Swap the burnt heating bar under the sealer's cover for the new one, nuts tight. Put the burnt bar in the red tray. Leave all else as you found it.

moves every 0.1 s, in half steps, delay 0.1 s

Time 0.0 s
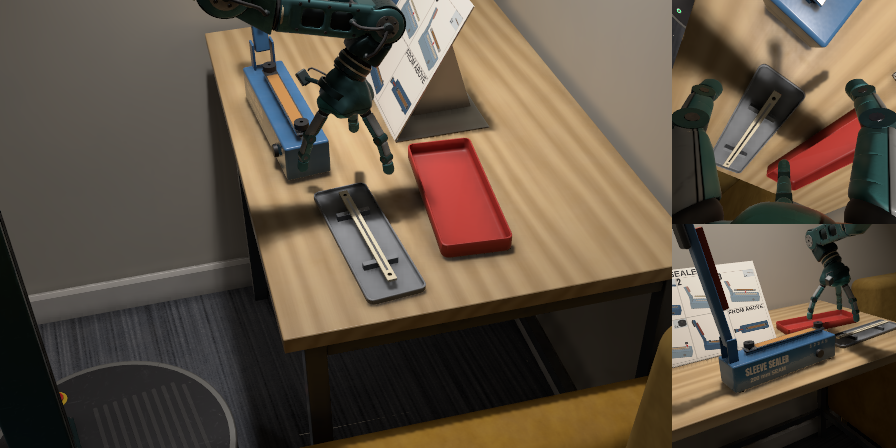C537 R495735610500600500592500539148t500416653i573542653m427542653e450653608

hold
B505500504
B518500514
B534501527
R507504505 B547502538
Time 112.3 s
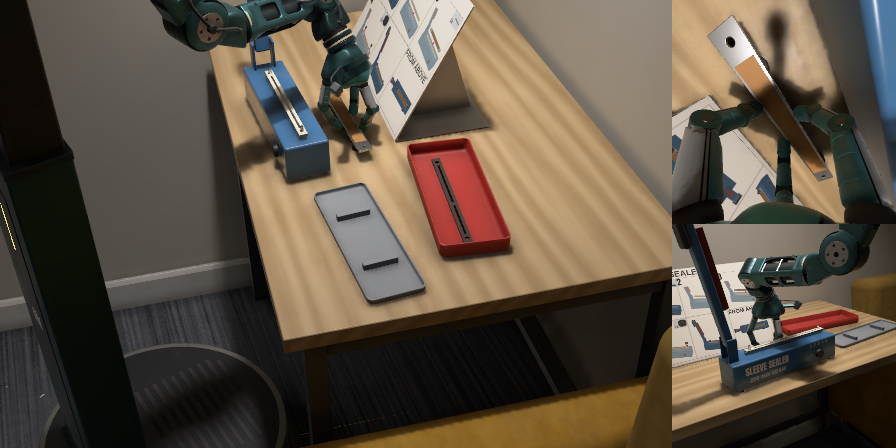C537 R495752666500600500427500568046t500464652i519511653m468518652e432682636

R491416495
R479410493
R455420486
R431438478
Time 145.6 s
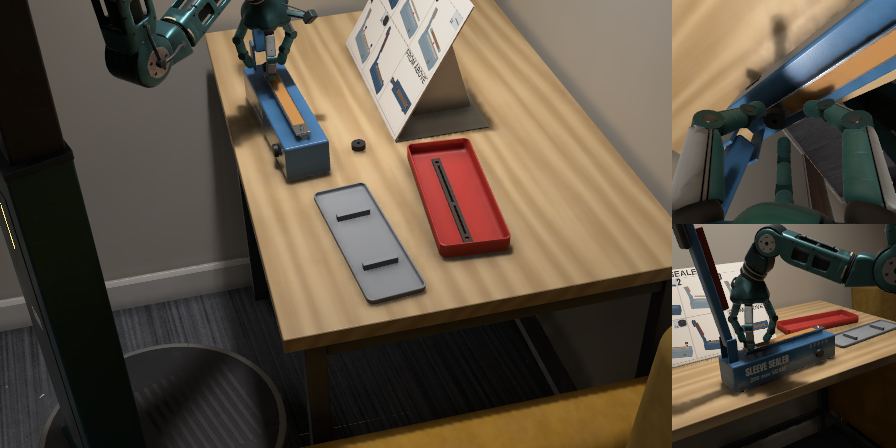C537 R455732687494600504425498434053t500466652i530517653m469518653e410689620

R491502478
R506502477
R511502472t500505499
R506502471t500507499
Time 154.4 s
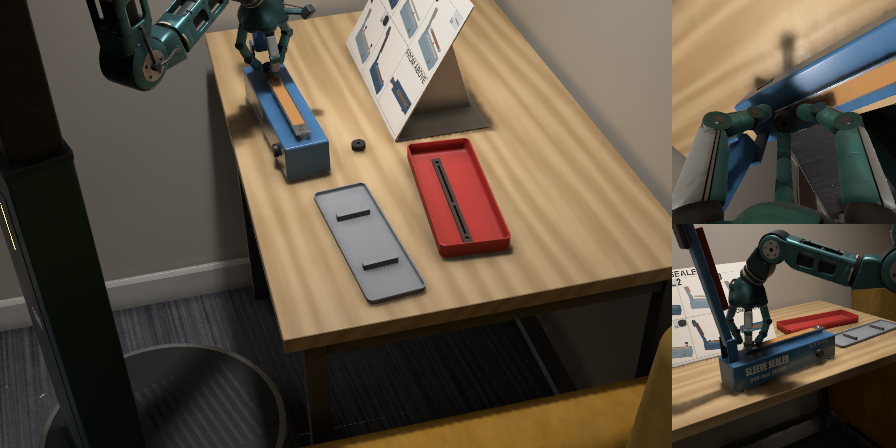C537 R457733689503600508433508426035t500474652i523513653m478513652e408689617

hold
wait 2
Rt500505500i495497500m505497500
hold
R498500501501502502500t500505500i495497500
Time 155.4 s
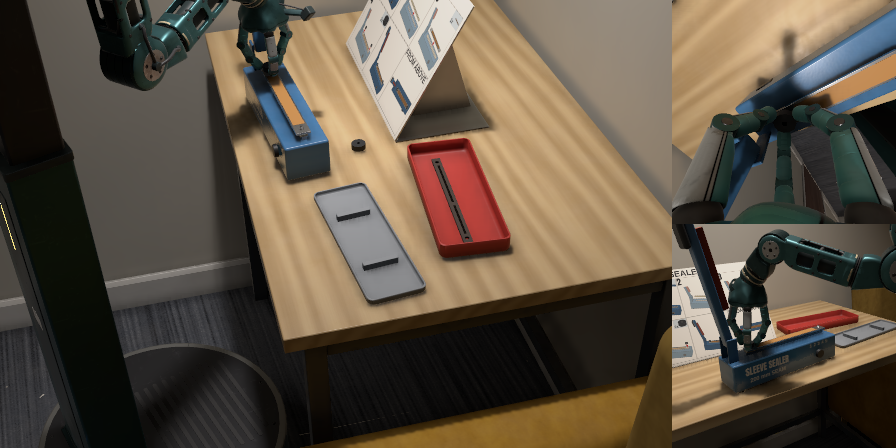C537 R457733689503600509428508431026t500481653i518511653m480511653e408689617

R500500500501538502500t500524486i468482478m533481478
R500500500502538504500t500526484i465480474m535480474
R500498500502536504500
R500498500501522502500t500526483i465480472m535480472
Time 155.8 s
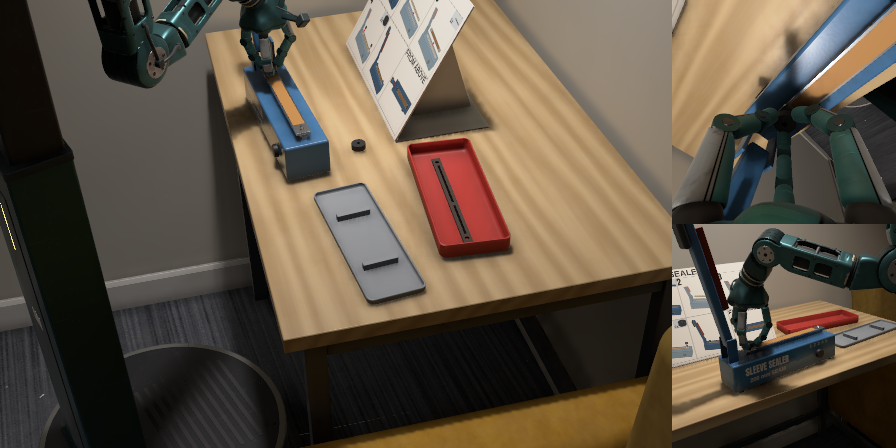C537 R457733689503600509412507453021t500483651i517510652m483510652e408689619

R500498500500508500500t500529481i462478468m539478468
Rt500531478i459477463m541477463
R498498501t500530479
Rt500524485i467481475m534481475
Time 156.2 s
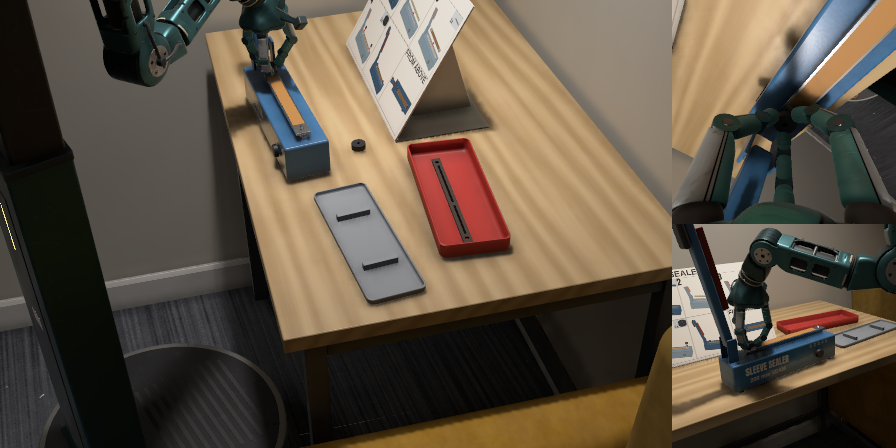C537 R457733689503600508409506459020t500484651i516509652m482510652e409689620

Rt500508496i487493494m513493494
R497498499500496500500t500499500i500500501m500500501
R498498501499484498500t500498500i501501500m499500500
R498498501499470498500t500499500i501501500m499501500
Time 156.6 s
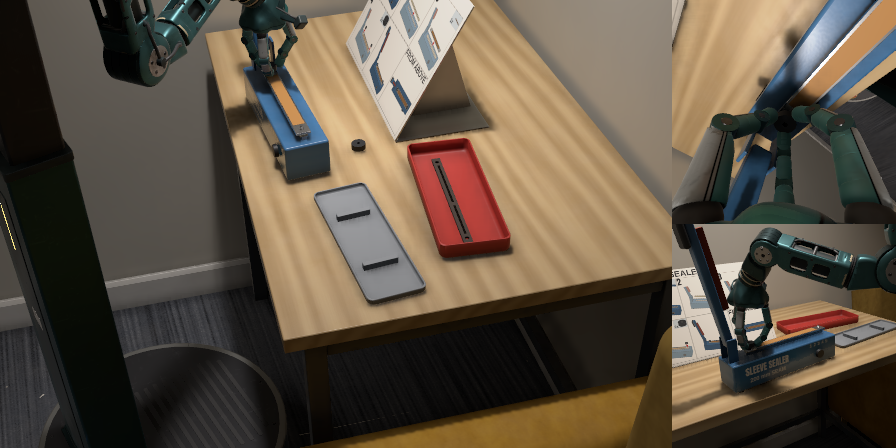C537 R457733689503600508410506457024t500482652i518510653m481511653e409689620

R498500501498464496500t500499500i501501499m499501499
R500500500500462496500t500498499i502501499m497502499
R500500500500462496500t500498499
R499500498501464497500m499501500
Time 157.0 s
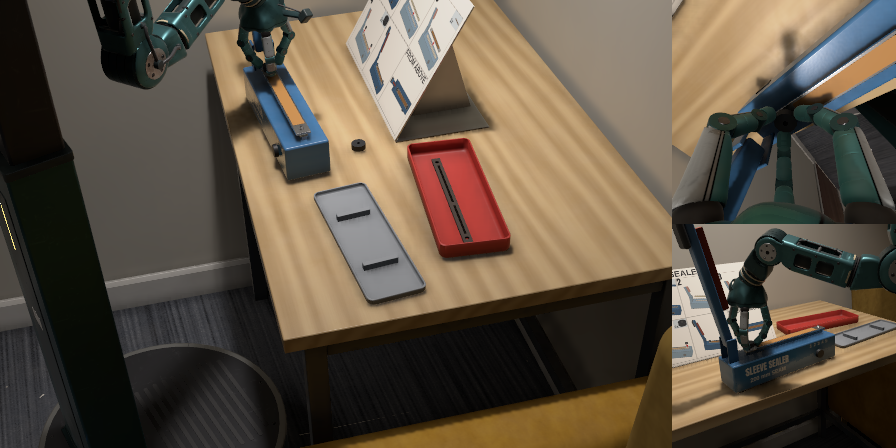C537 R457733690503600508424508436028t500480651i520512652m479512652e408689618

R500500500499476498500t500498501
Rt500498501
Rt500497501
Rt500498501
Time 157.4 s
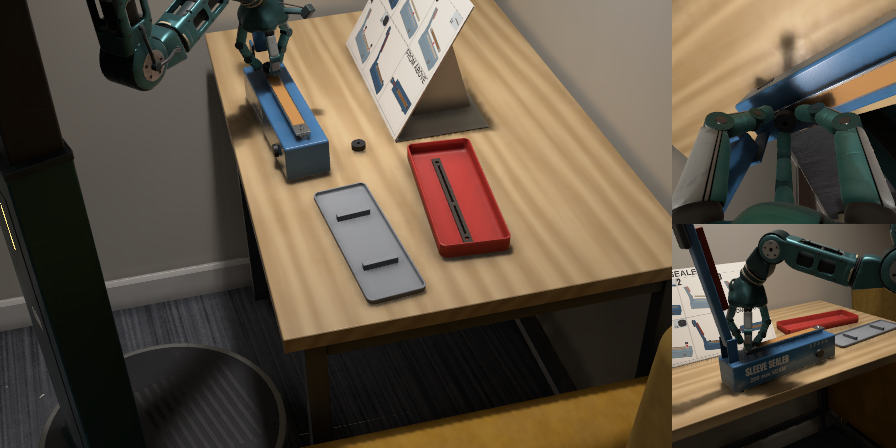C537 R457733689503600508434508426031t500477652i521512652m478512652e408689617

Rt500501501i498499500m502499500
R499500498t500504500i497498500m504498500
R499500498501502502500t500505500
Rt500505500i496498500m504498500
R500500500500504500500t500504500i496498500m501500500
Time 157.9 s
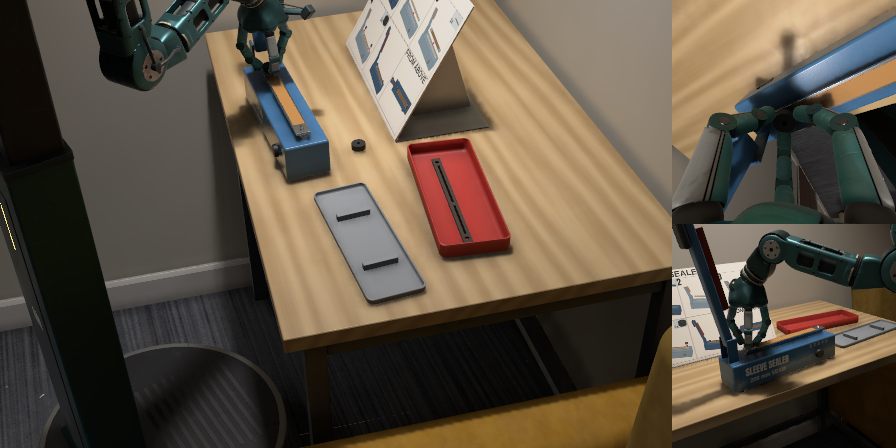C537 R457733689503600509433508426026t500480652i519511652m481511653e408689617

R500500500500516500500t500501500i499500500m502499500
R500500500501530502500t500513493i483490490m518489489
R500500500502538504500t500526484i469482476m533481475
R500500500502538504500t500530481i465480471m537479470
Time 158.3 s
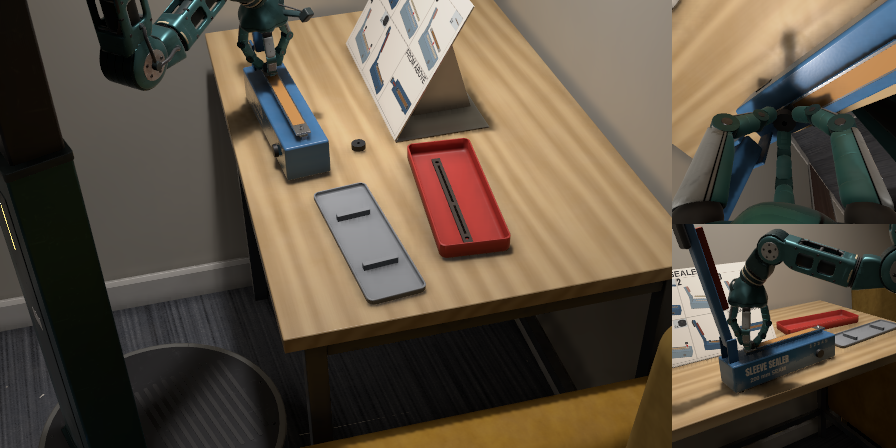C537 R457733689503600509423508436022t500482652i517510652m482510652e408689617

R500498500502538504500t500531479i463479468m538478467
R500498500501536502500t500532478i462478467m539477465
R500498500501524502500
hold
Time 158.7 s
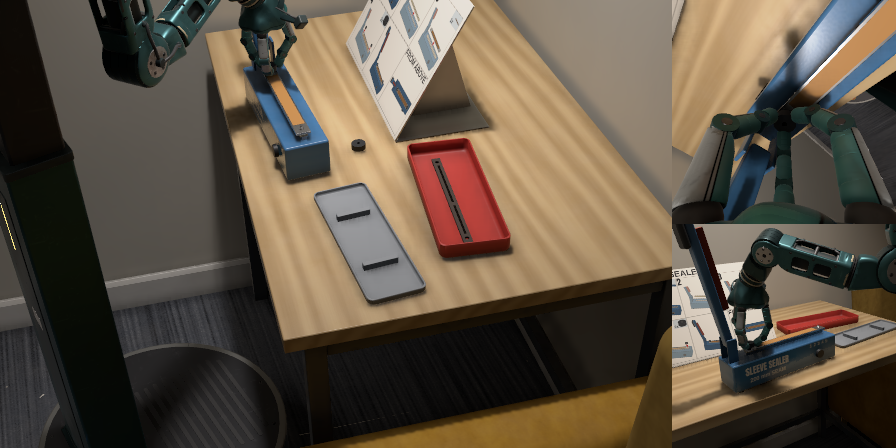C537 R457733689503600509410507458020t500483651i516509651m483510651e408689619

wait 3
R500496500
R500496500500500500500
hold
hold
R500496500500500500500t500517491i478488487m523487486
R500496500500496500500t500501500i499500500m501500500
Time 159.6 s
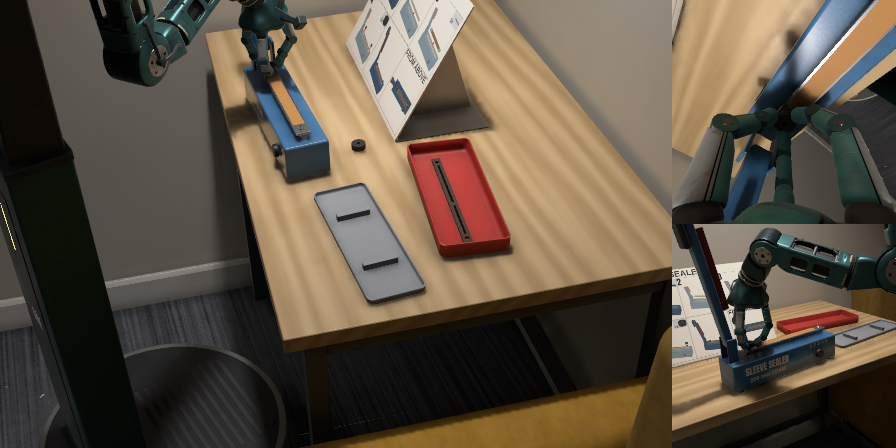C537 R457733689503600508409506459020t500483651i516509651m483510651e409689620

R500496500499484498500t500499500i501500500m499500500
R500496500501472497500t500499500i501500500m499501500
R500498500500464496500t500499499i501500499m499501499
R500500500498462496500t500498499i501500499
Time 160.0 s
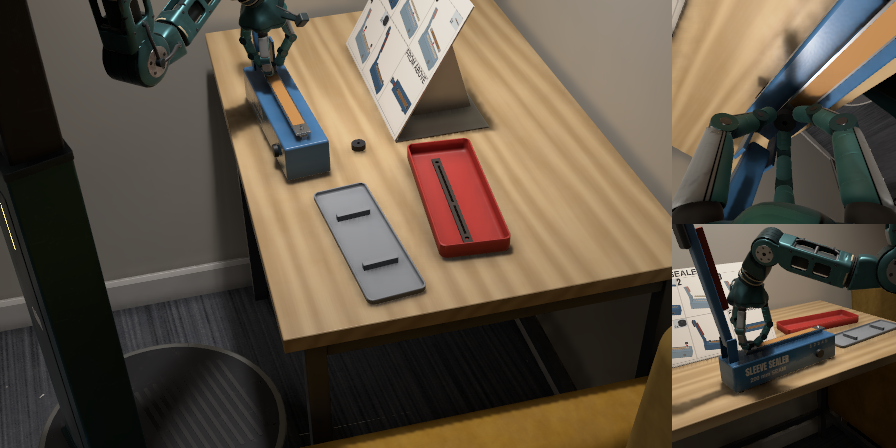C537 R457733689503600508414507449025t500481652i519511652m481511652e409689619

R499502498498462496500m499501499
R499500498499464498500
R499500498499476498500
Ri499500500
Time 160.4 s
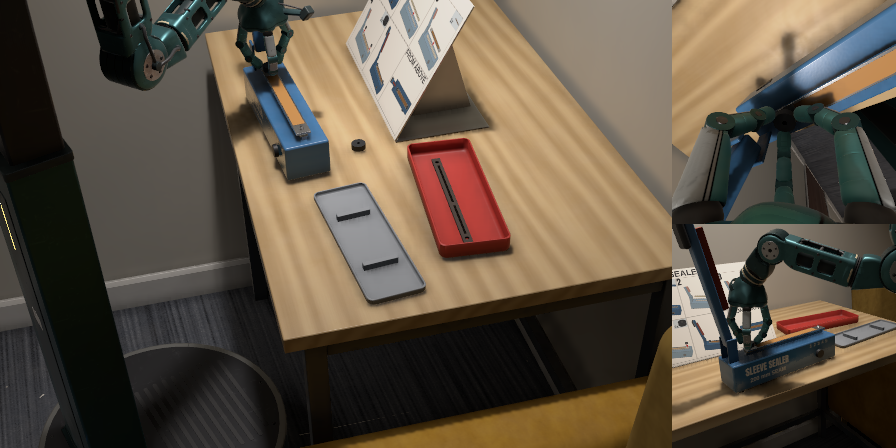C537 R457733689503600508431508428028t500479651i519511651m480512651e408689617

Rt500498501i500500501m500500501
Ri501501501
Rt500497501i502501501m499500501
hold
R500502500
hold
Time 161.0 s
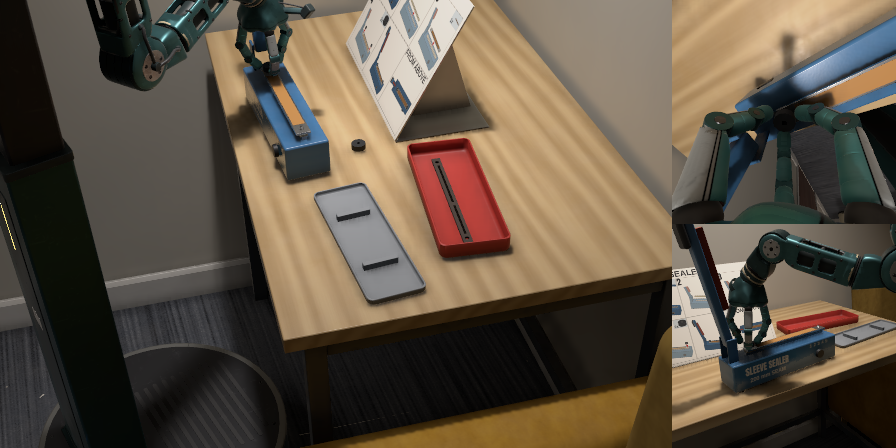C537 R457733689503600508434508426031t500476652i521512652m479512652e408689617

R500502500
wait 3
Rt500504500i496498500m504498500
R500500500501502502500
Rm504498500
R500500500500504500500t500504500i496498500m499500500
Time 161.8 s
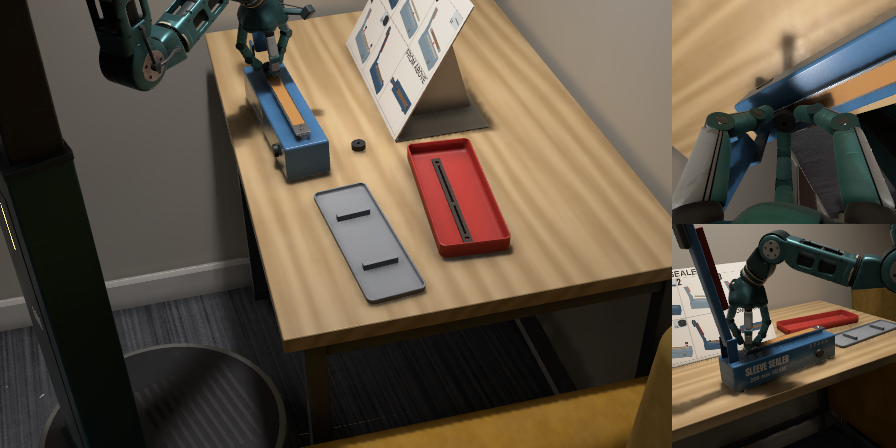C537 R457733689503600508433508426027t500478652i519511652m481511653e408689617

R500500500500516500500t500499500i499500500m502499499
R500500500501530502500t500513494i483490491m518489490
R500500500502536504500t500523487i471483479m531482479
R501500502502538504500t500525486i469482477m532482477
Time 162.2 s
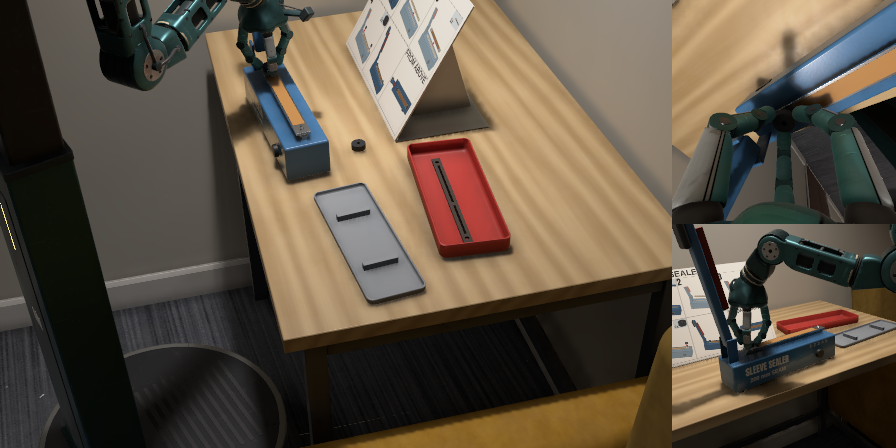C537 R457733689503600508426508434024t500480652i517510652m482511652e408689617

R501498502501538502500t500523487i470483478m531482478
R501498502501536502500t500524486i469482477m532482476
R503498501501524502500t500527483i466480472m535480472
Rt500530481i463479468m538478468
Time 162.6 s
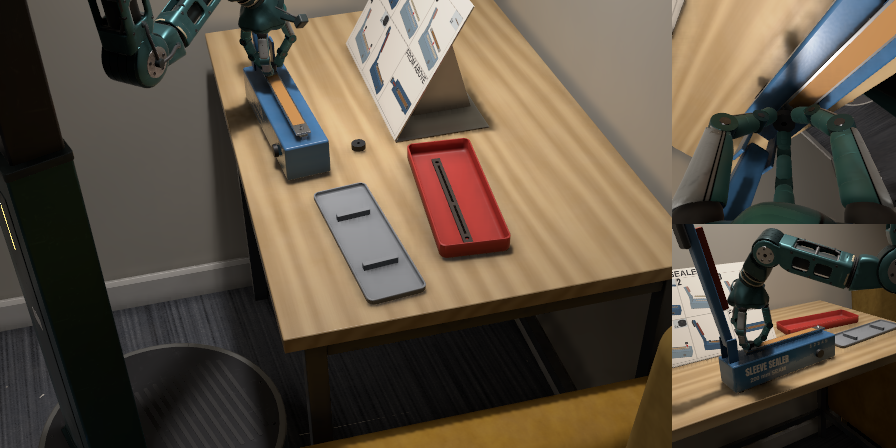C537 R457733689503600508411507455021t500482651i516509651m483510652e408689619

Rt500531479i461478466m540477465
hold
Rt500524486i469482477m532482476
Rt500509496i488493494m512493494
R500498500500496500500t500499500i500500501m500500501
R500498500499484498500t500499500i501500500m499500500
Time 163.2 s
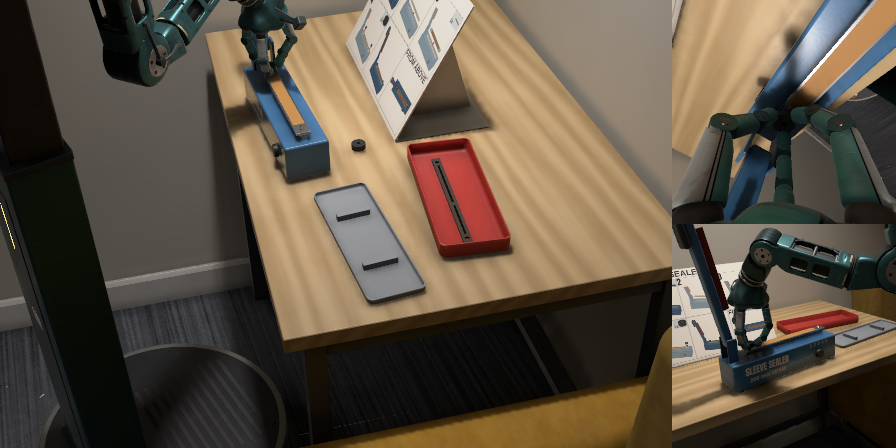C537 R457733689503600508409506459021t500482651i516509651m483510652e409689620

R500498500499470498500t500498500i501501500m499501500
R500500500500462496500m499501499
R500500500500462496500t500499500i500500499
R500500500498462496500
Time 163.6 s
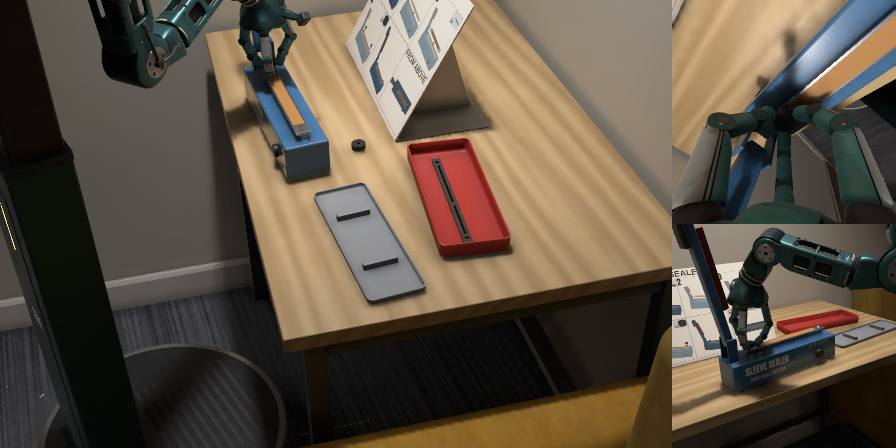C537 R457733689503600508418507444027t500479651i519511652m480511653e408689618

R500500500499464498500i500500499
R500500500499476498500
hold
hold
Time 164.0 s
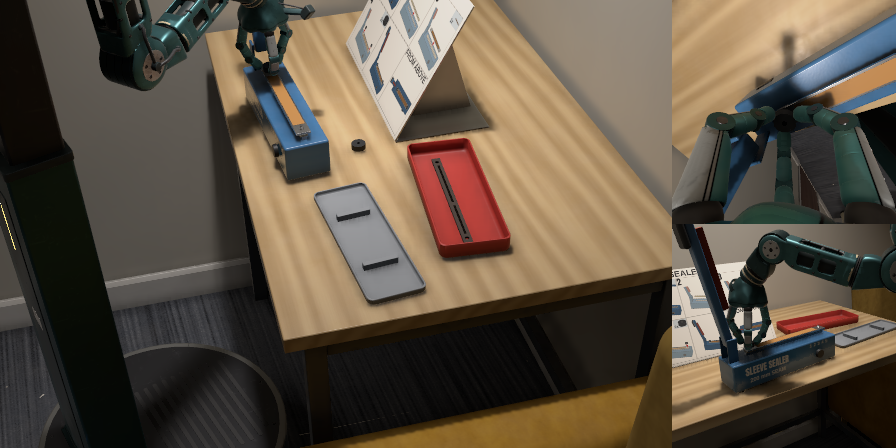C537 R457733689503600508433508426027t500479651i519511651m480511652e408689617

hold
Rt500502501i498499501m503498500
R500500500501502502500
Rt500503501m503498501
R500500500500506500500t500499500i499500500m501500500
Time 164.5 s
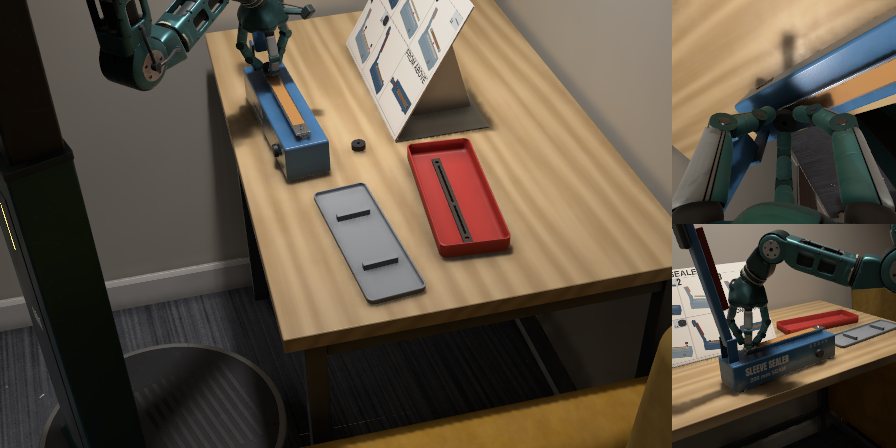C537 R457733689503600508433508426025t500480652i518511652m481511652e408689617

R500502500501516502500t500513494i484491491m517490491
R500502500501530502500t500525485i469482477m532482476
R502500499501536502500t500534477i461477465m540477464
R502500499501538502500
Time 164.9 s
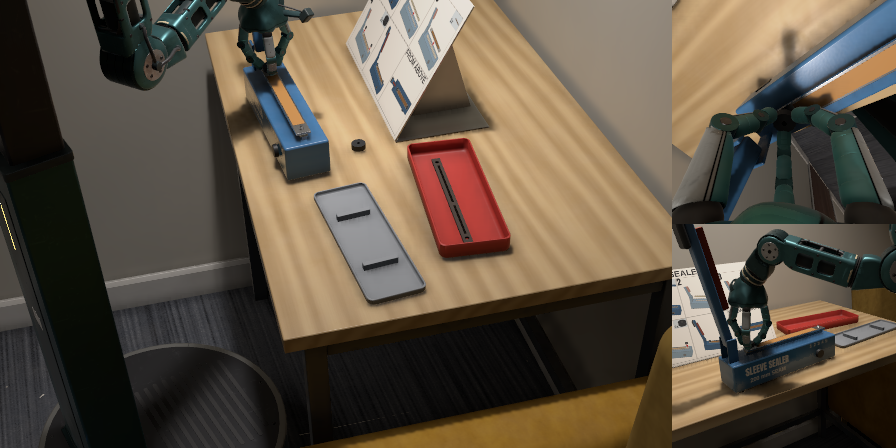C537 R457733689503600508423508436021t500482651i516509651m483510651e408689617

R502498499502538504500i462478467m538478466
R500498500502536504500t500531479
R500498500501524502500
hold
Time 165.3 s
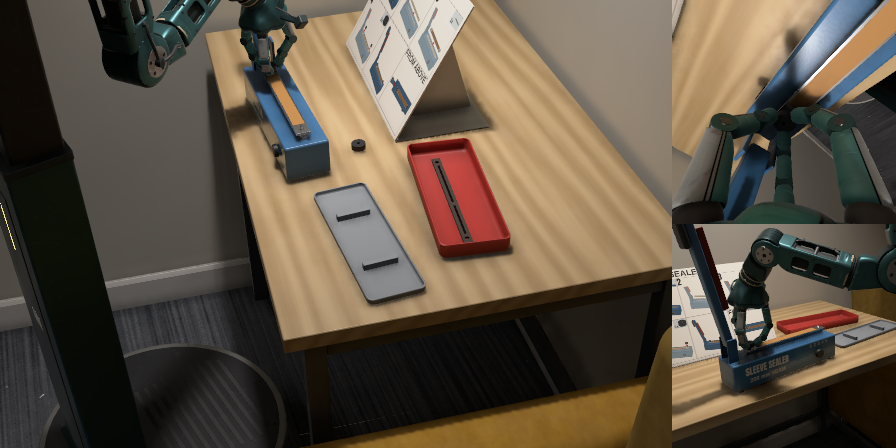C537 R457733689503600509410506457020t500483651i516509651m483510651e409689619

hold
R500498500500502500500
hold
Rt500517491i478488487m522487486
Rt500499500i499500500m501500500
Ri501500500m499500500
Rt500499500i501501500m499501500
